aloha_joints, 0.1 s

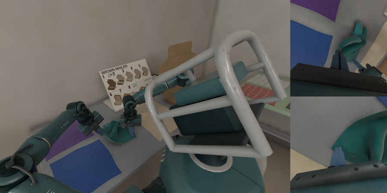R joints 114 18 -120 95 -67 68 -71, 459 -63 20, 0 0 -100, 69 72 0, 0. L joints 104 32 -103 84 -64 69 -128, 529 84 74, 2 -37 -93, 8 -92 37, 2. Torso joints 266. Base. Camera -46 271 624, 65 -56 -52, -66 -75 -2
[1.816, 0.564, -1.793, 1.463, -1.113, 1.202, -2.243, 0.02, 1.994, 0.323, -2.097, 1.657, -1.172, 1.187, -1.234, 0.00, 0.266, 0.000, 0.000, 0.000]

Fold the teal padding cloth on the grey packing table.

[1.816, 0.564, -1.793, 1.462, -1.113, 1.202, -2.243, 0.00, 2.017, 0.335, -2.081, 1.663, -1.156, 1.213, -1.239, 0.00, 0.266, 0.000, 0.000, 0.000]
